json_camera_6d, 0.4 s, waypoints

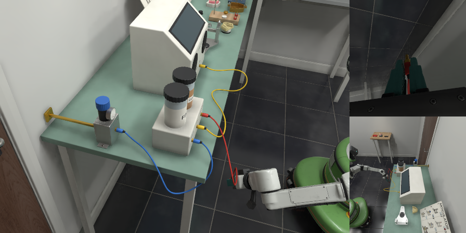R 235 270 1249, -38 24 90, -92 2 -39, 13. Base. Camera 1644, 4 -74 -67
{"arm": {"position": [0.235, 0.270, 1.249], "rotation": [0.109, 0.971, -0.215, -0.920, 0.017, -0.391], "gripper": 0.013}, "base": [0.000, 0.000, 0.000]}

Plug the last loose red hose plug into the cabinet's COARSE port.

{"arm": {"position": [0.235, 0.163, 1.140], "rotation": [-0.200, 0.870, -0.450, -0.890, -0.354, -0.288], "gripper": 0.000}, "base": [0.000, 0.000, 0.000]}
